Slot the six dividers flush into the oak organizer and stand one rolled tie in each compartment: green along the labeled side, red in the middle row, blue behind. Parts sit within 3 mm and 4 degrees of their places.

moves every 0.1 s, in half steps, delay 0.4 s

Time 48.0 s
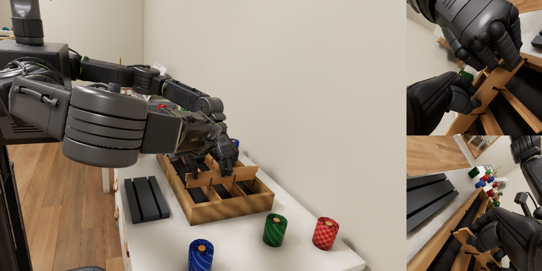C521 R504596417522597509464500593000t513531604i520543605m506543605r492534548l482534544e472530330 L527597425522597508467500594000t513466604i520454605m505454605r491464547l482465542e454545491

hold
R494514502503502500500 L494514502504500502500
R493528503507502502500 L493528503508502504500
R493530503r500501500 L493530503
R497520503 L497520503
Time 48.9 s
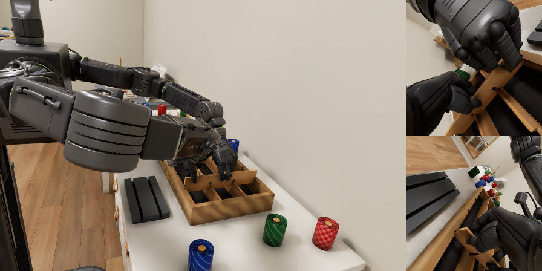C521 R503601418521597511465496594000t513531604i520543605m506543605r492535547l482535543e473532330 L526602426521597511467497594000t513466604i520454605m505454605r491464547l482465542e453547489

R501502494 L499502496
R501502494 L501502494
R499504498 L499504496
L497502500
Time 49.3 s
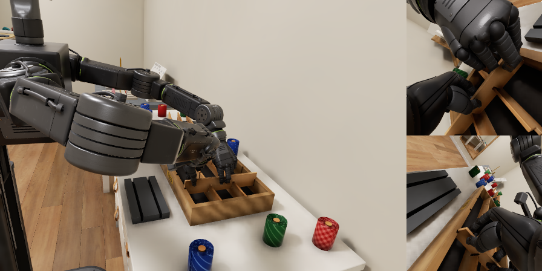C521 R503602418521597512465496593000t513531604i520543605m506543605r492536547l482535543e473533330 L526603426521597511468496595000t513466604i520454605m505454605r491464547l482465542e453548489

R496504501 L496502501
hold
hold
hold
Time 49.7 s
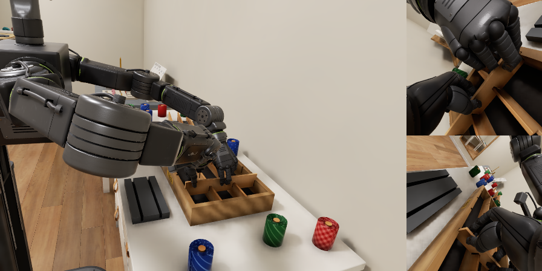C521 R504602417521597512465496593000t513531604i520543605m506543605r492536547l482535543e473533330 L526604425521597511467496594000t513467604i520455605m505455604r491464547l482465542e453549487

R498506501 L497508503
R498516501 L498516501
R498524501 L498524501
R498526501 L498526501
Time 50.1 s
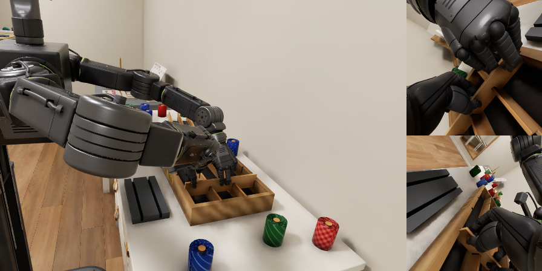C521 R504603417521597512465496593000t513531604i520543605m506543605r492536547l482535543e473534330 L526604425521597511467496594000t513467604i520455605m505455604r491464547l482465542e453549488

R497522500 L497522500
R497516500 L497516500e495522491
R497510500
hold
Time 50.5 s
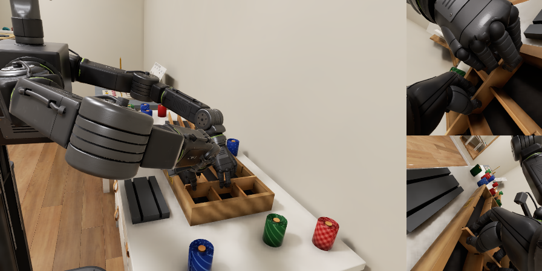C521 R504606417521597512465496593000t513531604i520543605m506543605r492536547l482535543e473535331 L526608425521597511468496595000t513467604i520455605m505455604r491464547l482465542e453551487

hold
hold
hold
R497500500t504522491i496488495m498488494 Lt501478490i497512494m500509495
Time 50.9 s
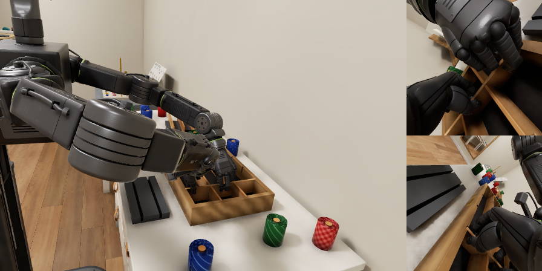C521 R504608417521597512465496593000t513531604i520543605m506543606r492536547l482535543e474535331 L526609425521597511467497595000t513467604i519455605m505455604r491464547l482465542e453553486

Rt500499500i500499500m500499500 L497500503t500501500i500501500m500501500
R498498501i501501500m500501500 L497498503i501499500m500499500
R498496501t500499499i502501499m499501499 L497494503t501501500i501498500m499498500
R498492501t500499499i501502499m500502499 L497472503t500501500i500498500m500498500
R497486500t500498500i500502500 L497446505500498500500t500502500i500498500m500498500
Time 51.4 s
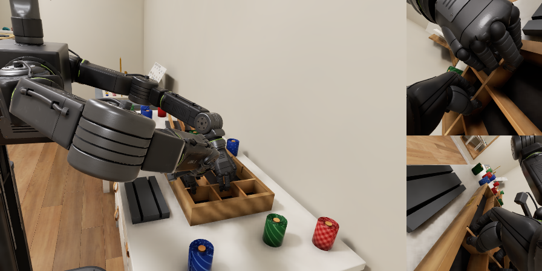C521 R504608417521597512465496593001t512530604i518544606m507544606r492536547l482535543e474536331 L526609425521597511468497595001t512468604i518454605m506455604r491464547l482465542e453553486

R497482500t500492500i500510499m499510499r500500501l500500502 L492418522500490500500t500508499i500492500m500492500r500501503l500501503
R497478500t500488501i500514500m499514500r500498505l500499503 L487408544500480500500t500513500i501487500m500486501
R497476503t500484501i500518500m499518500l501498505 L480422580500472497500t500511500r500502506l501502505e490442593
R497474503t500489500r500499503 L476450610500466497500l501501502e477450611
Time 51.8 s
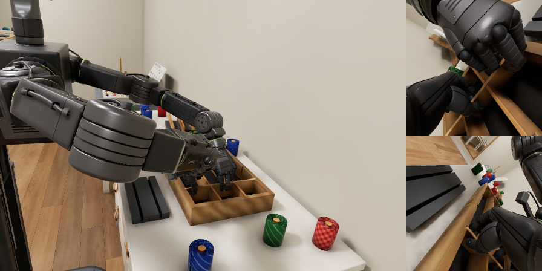C521 R504608417520597512465496593005t512528603i521546605m507546606r492536547l482535543e474535331 L527608425521597511468496595006t513470605i519452605m505453605r491464547l482465542e453553487

R497472503t500495500r500500502l500500503e497490497 L472476634499464498500r500500503
R497470503i499503500r500500502l500500501e496488495 L468490642498464501500r500500502l500500501
R496468501l500500502e498484501 L468496645498464501500l500501502
R494466502499500498500r500500502 L468500645500464500500r500500502
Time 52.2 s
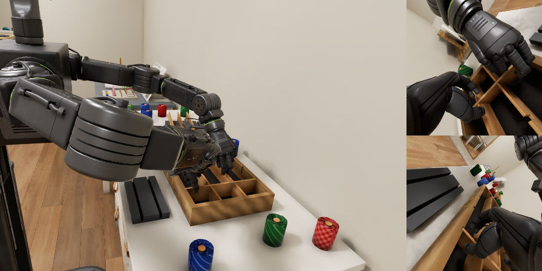C521 R504605417521597512465496594035t512515604i521562605m506562606r492534552l482533547e473535331 L525595433521597514458496590029t513482604i520440605m505440606r491466551l482467547e453545496

R494464505r500500502 L469500646500462500500l500500501
R492460509 L469498646500462500500l501500501
R489462512 L469500646500462500500
R489462514499500498500 L469500646500464500500l500500501e436490573
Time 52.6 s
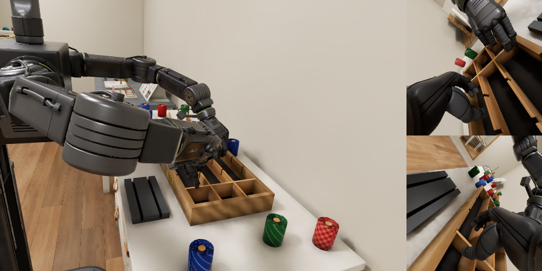C521 R504599417521597512465496594042t512512604i520567605m505566605r492534554l482533550e472532330 L520593458518597517438498579032t513483604i520439605m505438606r491466554l482468549e444539519

R485464517 L469500646501464502500e435490566
R485464520499498498500 L469500646501464502500
R484468521 L469498646500462500500
R482468522 L469500646502462499500
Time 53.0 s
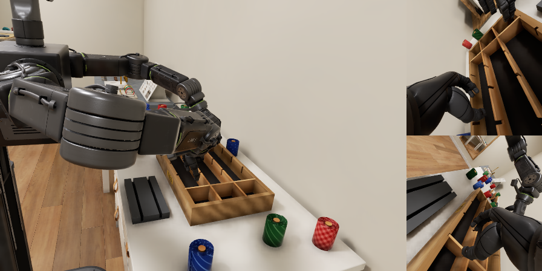C521 R503594418521597511465497594042t512512604i520567605m505566605r492534555l482533550e472530329 L516593479515597520425498566032t513483604i520439605m505438606r491466555l482468549e436539530

R479470525499500498500 L471500645502462499500
R477472526 L470500643502464499500e438498538
R477474526499500498500 L471498645502464499500e440492534
R477476526 L471498645502464499500
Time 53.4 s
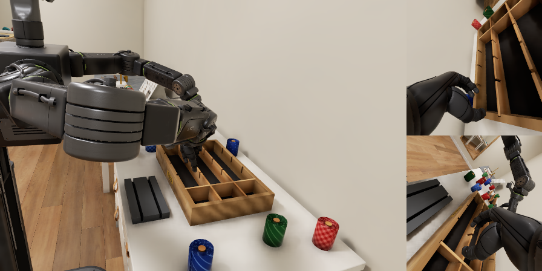C521 R501589421522597511464498593042t512512604i520567605m505566605r492534555l482533550e472529330 L511593502511597523413498550032t513483604i520439605m505438606r491466555l482468550e425538541

R479478525 L471500645502464499500
R481476524499498498500 L471498645500462500500
R482478522 L470498643502462499500
R482480520 L470498643502464499500
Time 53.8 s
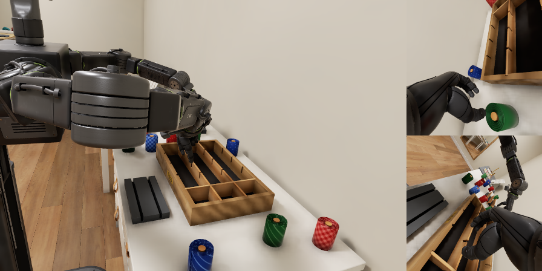C521 R498584425523597510464499593042t512512604i520567605m505566605r492534555l482533550e473525332 L507593525507597525405499531032t513483604i520439605m505438606r491466555l482468550e414538548

R484482518 L470498643502464499500e479498509
R485482517 L471500642502464499500
R485484517 L473506638502464499500
R486486514 L474518627502466499500
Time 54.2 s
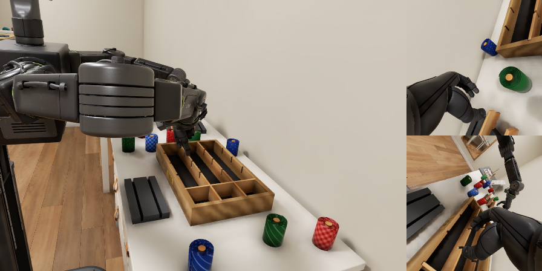C521 R495581429523597510463499593042t512512604i520567605m505566605r492534555l482533550e475523334 L502593549502597526401499511032t513483604i520439605m505438606r491466555l482468550e406538551

R489488512500500497500 L480534593502472499500
R490490510 L486546555502478499500
R492492506 L493540523
R494496502500500500500
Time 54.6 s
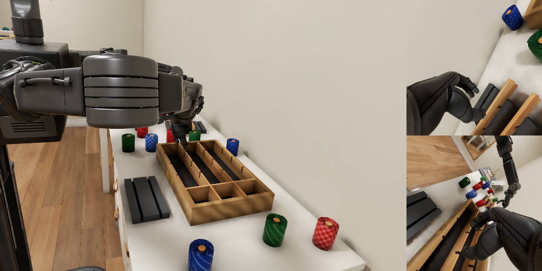C521 R492578433523597510463500593042t512512604i520567605m505566605r492534555l482533550e476520337 L497594574497597525401499489032t513483604i520439605m505438606r491466555l482468550e402539553

hold
hold
R499498498
hold
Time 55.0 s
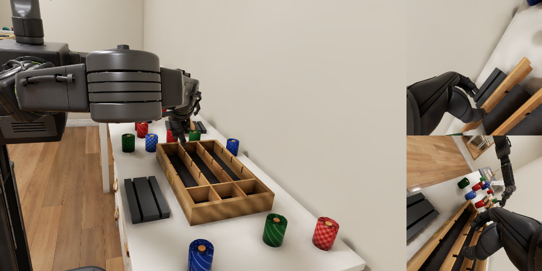C521 R491577434524596510463500593042t512512604i520567605m505566605r492534555l482533550e476519338 L495600581495597525402500480032t513483604i520439605m505438606r491466555l482468550e403541552

hold
hold
R499500496 L501498494
hold
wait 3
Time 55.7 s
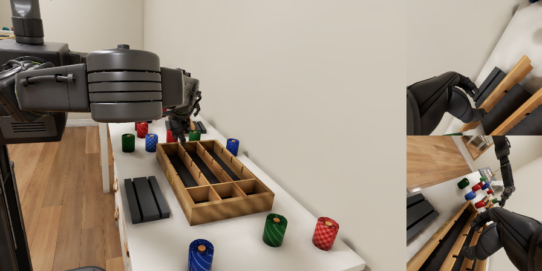C521 R491577434524597509463500593042t512512604i520567605m505566605r492534555l482533550e476519338 L496601582495597526402500479032t513483604i520439605m505438606r491466555l482468550e403542552

L497528497t500498500i500502500m500503500
L497554497t500495500i500505500m500506500
L497560497t500495500i500505500
L497544497t500495500
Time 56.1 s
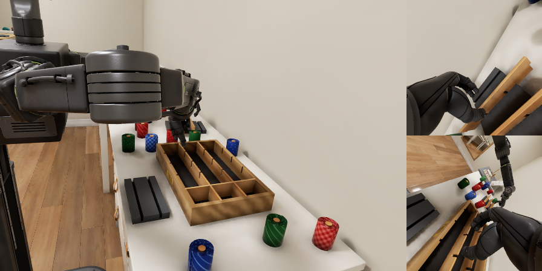C521 R491577434524597510463500593042t512512604i520567605m505566605r492534555l482533550e476519338 L496601581495597526402500479032t513483604i520439605m505438606r491466555l482468550e403542552

L497524497t501490498i499505499m500506498r500500499l501499499
Lt500499500i500501500m500500499r500501500l501499500
Lm500499500
Lr500500501l500500501
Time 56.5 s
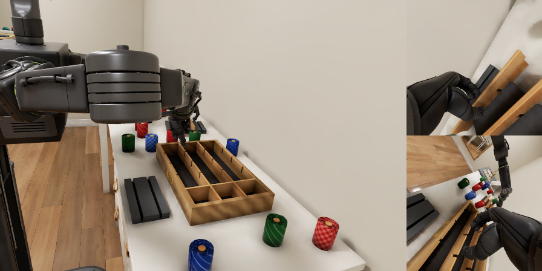C521 R491577434524597509463500593042t512512604i520567605m505566605r492534555l482533550e476519338 L496608581494597525402500479023t513479604i520443605m505444606r491466555l482468550e404544552

hold
hold
Lt500495500i500505500m500505500
hold
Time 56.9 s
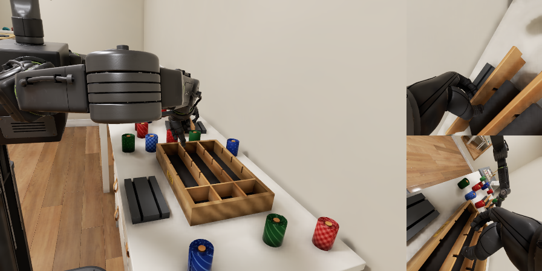C521 R491577434524597510463500593042t512512604i520567605m506566605r492534555l482533550e476519338 L496610581495597526402500479020t513477604i520445605m505444605r491466556l482467550e405546551

Lt500495500i500505500m500505500
Lt500495500i500506500m500505500
R499498498 Lt500496500i500505500m500505500
Lt500496500i500506500m500505500
Lt500495500i500506500m500505500
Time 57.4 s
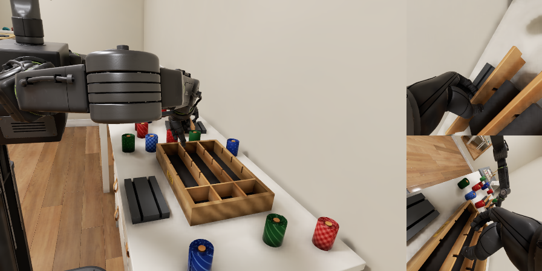C521 R491577434524597509463500593042t512512604i520567605m505566605r492534555l482533550e476519338 L496610581495597526402500479011t513473604i520449605m505449605r491466556l482467550e405546551

Lt500498499i499502499m500501499
Lt502482493i497509496m500507496r500500498l500500499
Lt504467481i495516491m499514490l500500498
Lt506460472i495521488m498519487r500500497l501500498
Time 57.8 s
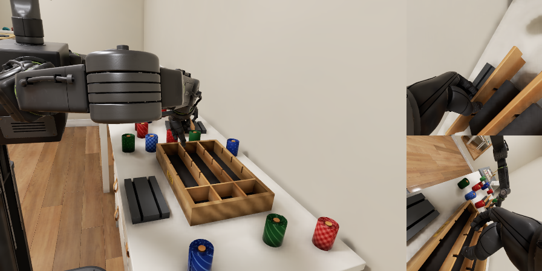C521 R491577434524597509463500593042t512512604i520567605m505566605r492534555l482533550e476519338 L496610581495597526402500479004t513470605i521454606m505454606r491466556l482467550e405546551

Lt506461474l501500498
L497486497i494522488m498519488r500500498l501500498e503488500
L497466497r500500498
L499436498r500500498l500500498
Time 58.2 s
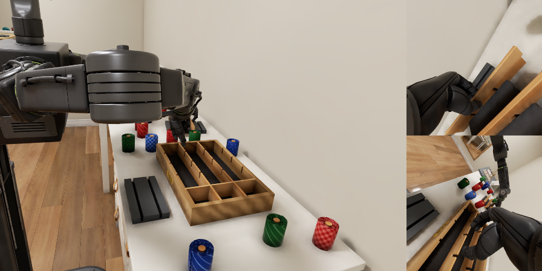C521 R492577434524597509463500593042t512512604i520567605m505566605r492534555l482533550e476519338 L496610581495597525402500479000t513467604i520455605m505455605r491466554l482467549e405546551

L497406497
L501394479500504500500r500500498l500500498
L507400448500512500500
L512424410500524500500
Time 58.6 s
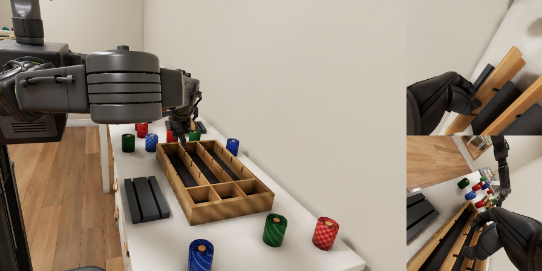C521 R492577434524597509463500593042t512512604i520567605m505566605r492534555l482533550e476519338 L496606581495597526402500479000t513467604i520455605m506455605r492466552l482467547e404543552

L518454382500532500500t507462474m498520487r500499498l500499498e501478502
L520478366500538500500
L520492357498542501500
L518498354498544501500
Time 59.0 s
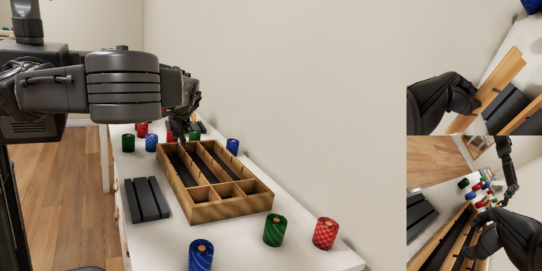C521 R491577434524597509463500593042t512512604i520567605m506566605r492534555l482533550e476519338 L496592577496597526402500483000t513467604i520455605m506455605r492467550l482467545e402539553

L519500353498544501500r500499499l500499499
L519500353498544501500e538498487
L519500353498542501500e545498482
L521500351499544498500e549498478
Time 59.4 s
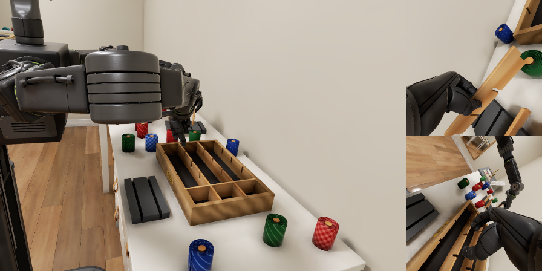C521 R492577434524597509463500593042t512512604i520567605m505566605r492534555l482533550e476519338 L500588556501596527400500503000t513467604i520455606m505455605r492466548l482466543e402536553

L519500353499542498500e557500475
L521500354499544498500
L519498356498542501500
L519498356498542501500
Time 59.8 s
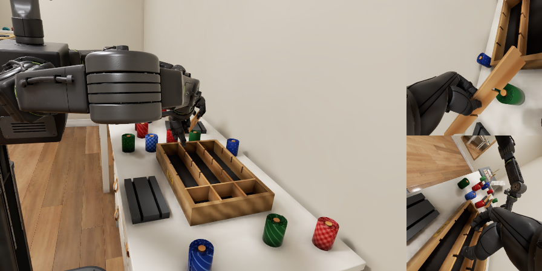C521 R492577434524597509463500593042t512512604i520567605m505566605r492534555l482533550e476519338 L504588533507596526404499527000t513467604i520455606m505455605r492465547l482465542e407536551

L519498356500542500500
L519500356499544498500e571500450
L519498356499544498500
L519498356497544500500
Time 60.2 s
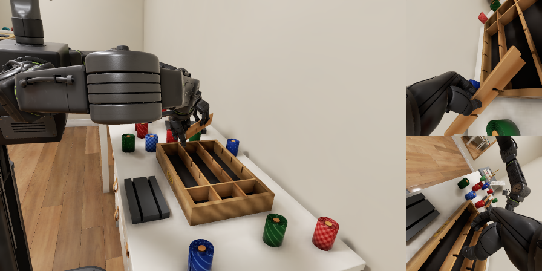C521 R492577434524597509463500593042t512512604i520567605m505566605r492534555l482533550e476519338 L508588509513596523413500549000t513467604i520455606m505455605r492465547l482465542e416536547

L519498356497542500500
L520498357500542500500
L519498358499542498500
L519500361499542498500e566512410
